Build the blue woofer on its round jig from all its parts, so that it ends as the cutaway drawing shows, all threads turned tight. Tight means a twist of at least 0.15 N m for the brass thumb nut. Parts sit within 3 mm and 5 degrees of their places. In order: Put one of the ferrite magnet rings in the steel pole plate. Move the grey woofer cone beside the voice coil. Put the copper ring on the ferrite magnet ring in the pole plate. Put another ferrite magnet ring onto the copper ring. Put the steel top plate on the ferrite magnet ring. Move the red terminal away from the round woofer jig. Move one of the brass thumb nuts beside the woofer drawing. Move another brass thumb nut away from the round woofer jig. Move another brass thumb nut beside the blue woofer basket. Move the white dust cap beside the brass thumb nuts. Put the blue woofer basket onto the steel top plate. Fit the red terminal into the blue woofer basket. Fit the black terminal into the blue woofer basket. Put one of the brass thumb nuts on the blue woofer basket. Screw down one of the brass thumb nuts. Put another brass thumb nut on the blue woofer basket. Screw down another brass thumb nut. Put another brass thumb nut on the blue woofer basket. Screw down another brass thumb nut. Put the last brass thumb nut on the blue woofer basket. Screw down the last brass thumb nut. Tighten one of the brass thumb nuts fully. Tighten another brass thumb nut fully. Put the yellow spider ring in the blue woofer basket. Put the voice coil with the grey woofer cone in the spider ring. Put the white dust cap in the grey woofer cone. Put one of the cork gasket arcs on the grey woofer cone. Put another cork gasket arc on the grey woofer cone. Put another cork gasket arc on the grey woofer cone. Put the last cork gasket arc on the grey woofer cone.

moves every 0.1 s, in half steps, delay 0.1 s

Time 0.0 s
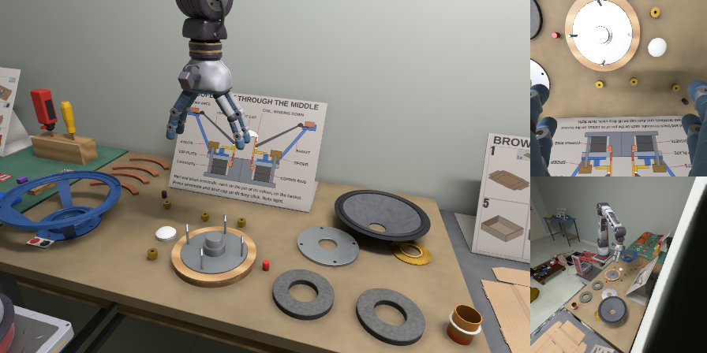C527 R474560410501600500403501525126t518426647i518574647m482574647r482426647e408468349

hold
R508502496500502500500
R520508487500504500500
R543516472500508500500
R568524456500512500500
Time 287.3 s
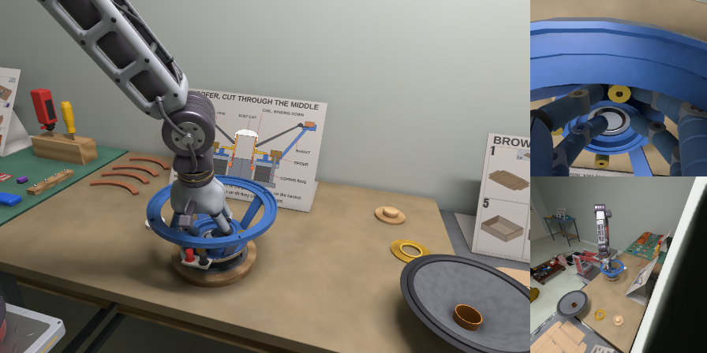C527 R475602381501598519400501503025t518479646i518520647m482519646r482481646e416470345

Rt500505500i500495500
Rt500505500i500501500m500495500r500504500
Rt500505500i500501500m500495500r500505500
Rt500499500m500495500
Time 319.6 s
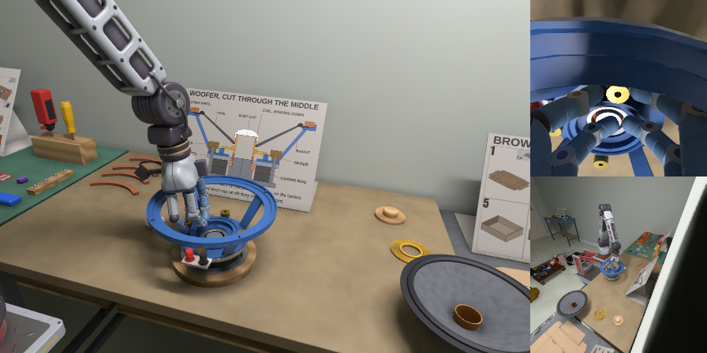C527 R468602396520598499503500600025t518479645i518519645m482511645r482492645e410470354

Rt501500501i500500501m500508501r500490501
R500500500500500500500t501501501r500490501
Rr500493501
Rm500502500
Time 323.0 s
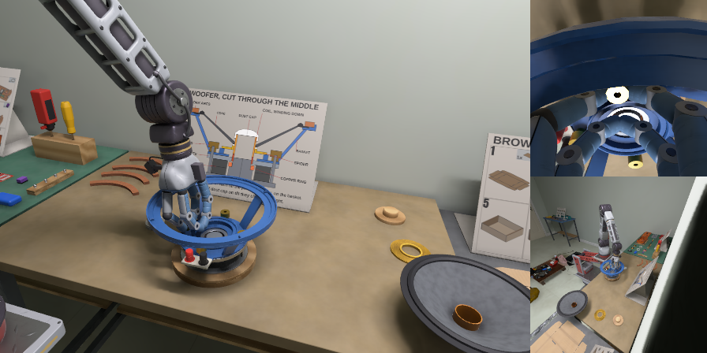C527 R468603394518598492543500590013t517485646i518514646m482505646r482496646e411471356

hold
Rt501525487i499465479m500465475r500536474
Rt501509497i500487495m500486494r500514494
Rt500499500i500500501m500499500r500500501
R500500500i500501500m500501500r500500499
Rt500500499r500500499
Rt500500499i500500499m500500499r500500499
Rt500498499i500502499m500502499r500498499
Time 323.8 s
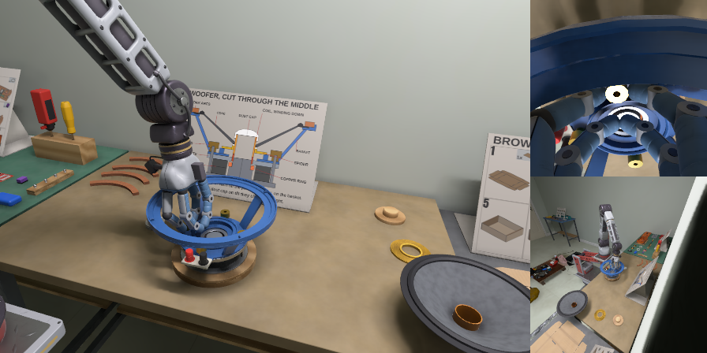C527 R468603394518598492543499590018t517482646i518516646m482508647r482494647e411471356

Rt501495500i500506500m500506500r500494500
Rt501494501m500510500r500490500
Rt501497501i500503501m500510500r500488500
R500498500i500500501m500507500
R502488501502500504500t500502500i500498500
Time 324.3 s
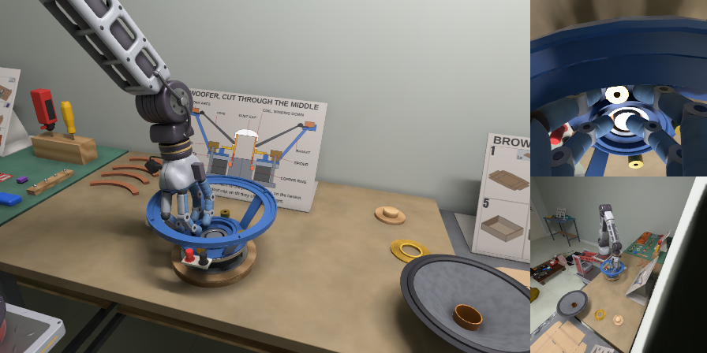C527 R468603394518598492543500590029t518476646i518522646m482516646r482485646e411471356

R505476504504504508500t500502500
R514474511510516520500t500503500i500499500
R521480518516530529500
R524490521516550522500
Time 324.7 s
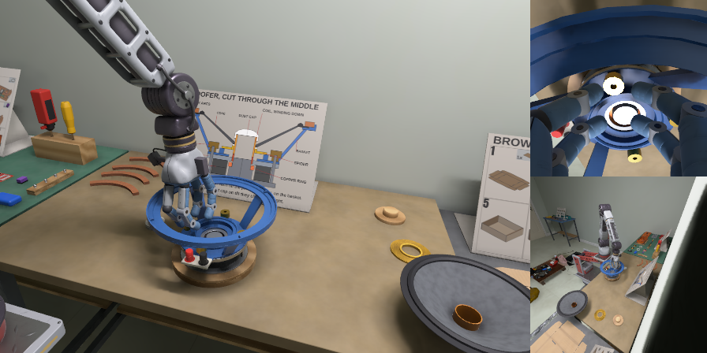C527 R469599395511599494547500588025t518479646i518520646m482520646r482480646e411471354

R520496520508566509500
R520500517502576501500
R521500516500578500500
R522500511500578500500
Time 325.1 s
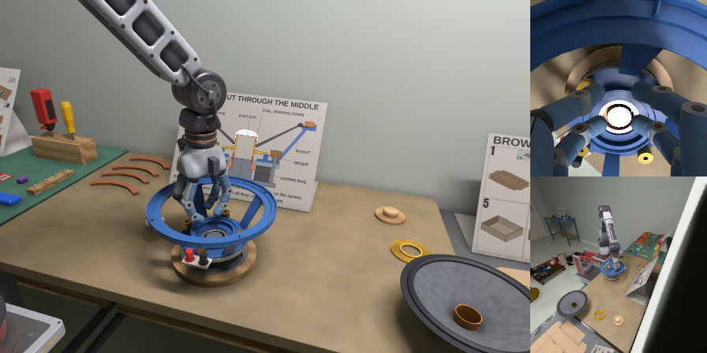C527 R473597399500600500580500560024t518480646i518520647m482520646r482480646e416473356

R524502508500576500500
R525500506500576500500
R525500506500574500500
R519500504500562500500
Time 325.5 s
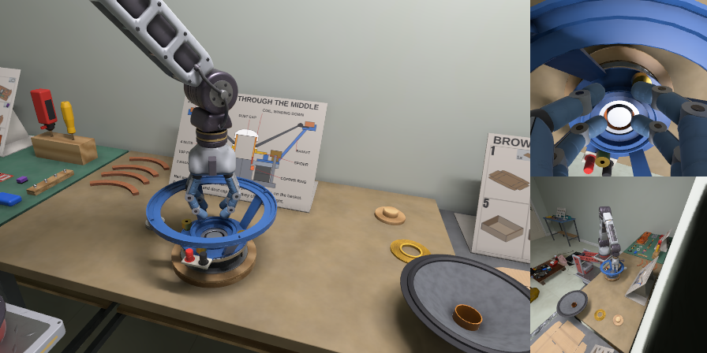C527 R478597401500600500600500508024t518480646i518520647m482520646r482480646e420474358

R515500504500544500500
R507500500500524500500
hold
hold
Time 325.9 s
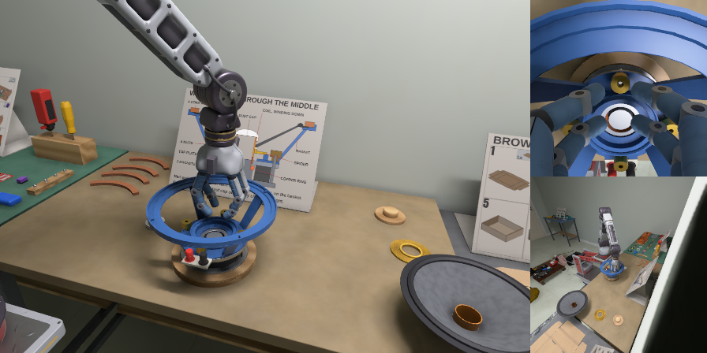C527 R481597402500600500597500475024t518480646i518520647m482520646r482480646e422475359

hold
R503512500492492501500
R506520502483484502500
R506520505479478504500
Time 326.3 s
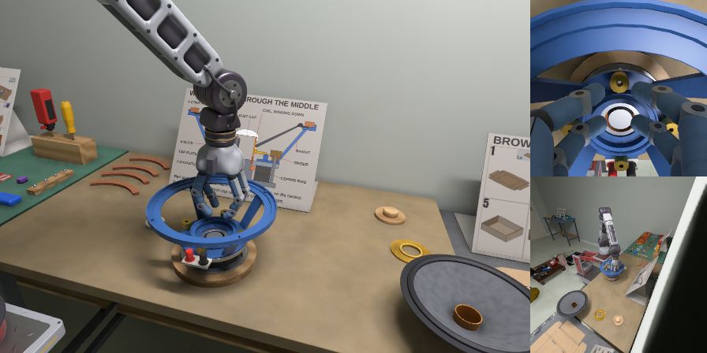C527 R481598402500600498597500476024t518480646i518520647m482520646r482480646e423476360

R503510502478476503500
R503510502482478501500
R503512502487480500500
R502508501494488501500
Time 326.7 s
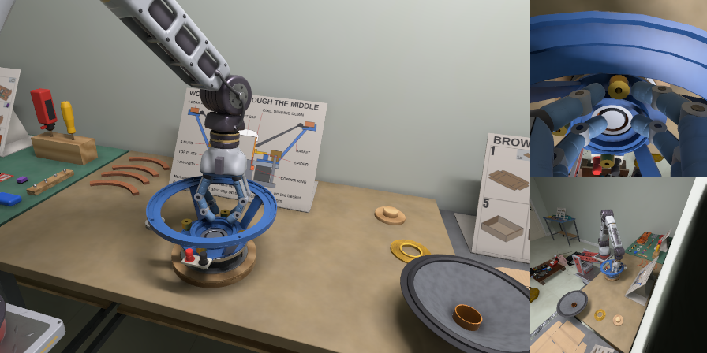C527 R482601402499599483600499492024t518480646i518520647m482520646r482480646e426480366

hold
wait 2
Rt500501500i500498500m500499500r500501500
Rt500504500i500495500m500495500r500504500
hold
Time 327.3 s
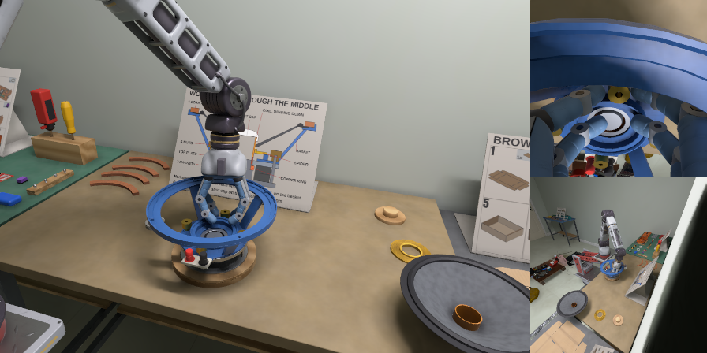C527 R482602402500598481600500497022t518481646i518519647m482519646r482480646e427480367

Rt500504500i500495500m500495500r500504500
Rt501500500i500500499m500495500r500504500
Ri500500499m500495500r500504500
Rt500499500m500495500r500504500
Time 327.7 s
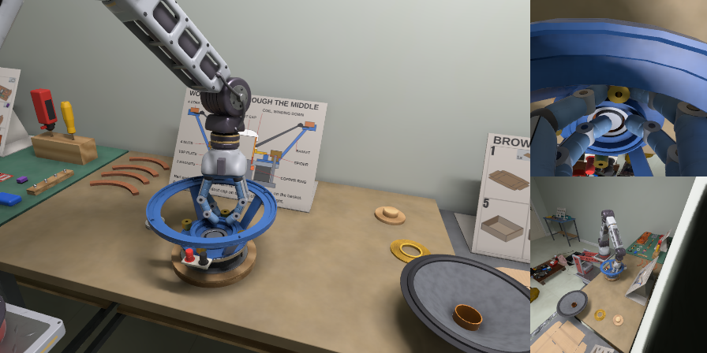C527 R483602402500598481600499497019t518483647i518518647m482513647r482485646e427480367

Rm500495500r500504500
Rm500495500r500504500
Rm500495500r500504500
Rm500496500r500505500
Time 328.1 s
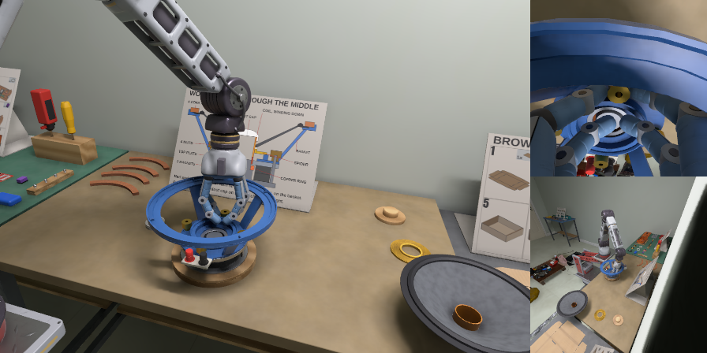C527 R482602402500598481600500497020t518482647i518518646m482507647r482490646e427480367

Rr500505500
Rt500501499m500498499r500501499
Rt500514494i500480492m500480489r500518490
Rt500526487i500464480m500464475r500534476
Rt500532481i500455469m500457463r500543465
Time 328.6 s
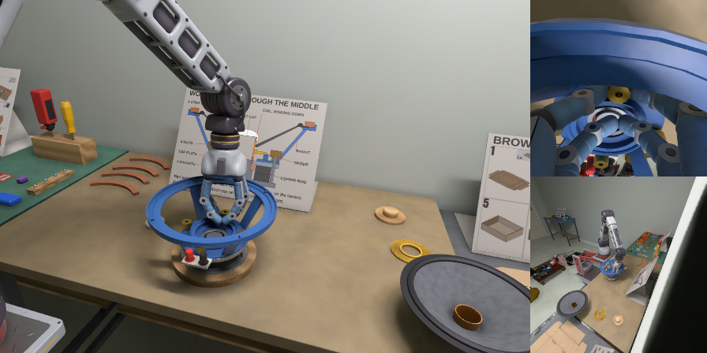C527 R482602402500598481600500497016t518484646i518517646m482505646r482493646e427480367

R500500500
R500500500500502500500t500531481
R498498499500514500500
R497498500500530500500
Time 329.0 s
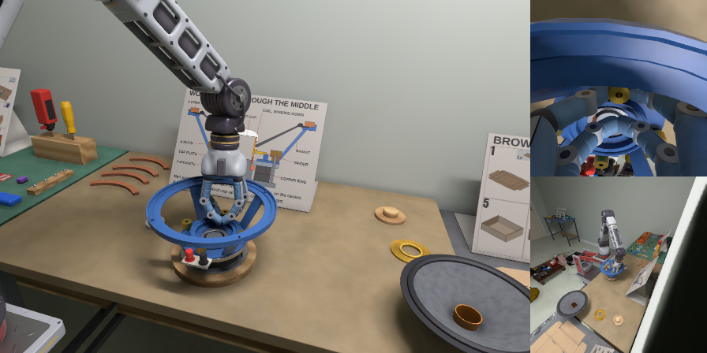C527 R482602402500598481600500496013t518486645i518515646m482503645r482494645e427481368

R496500499500538500500
R496500499500538500500
R497498500500538500500
R497498500499536502500
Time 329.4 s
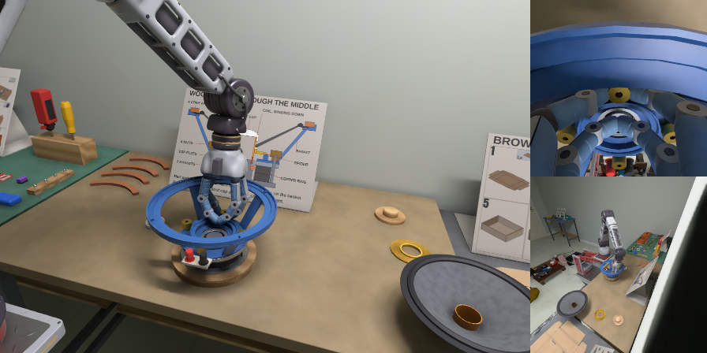C527 R481602402495598481596499473013t518486645i518515646m482503645r482494645e428481368

R497500500500524500500
R498500499500510500500
hold
hold
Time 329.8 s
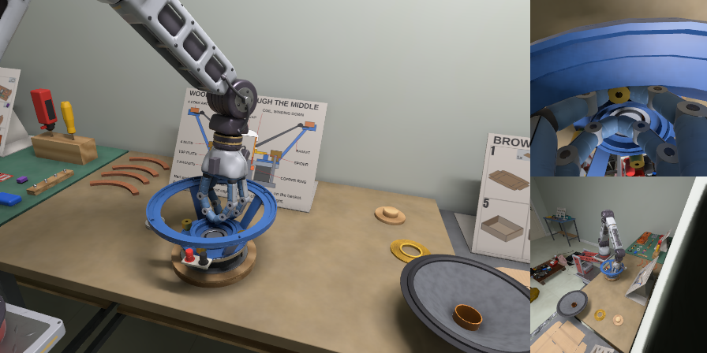C527 R481602402492598482590500457013t518486645i518515645m482503645r482494645e429481368

Rt500517492i500475488m500476485r500524486
Rt500501500i500499500m500499500r500501500
R501498498500494500500t500499500i500501500m500501500r500499500
R502498497500486500500
R504500498500470500500t500500499m500500499r500500499
R504500498500456500500t500500499i500500499
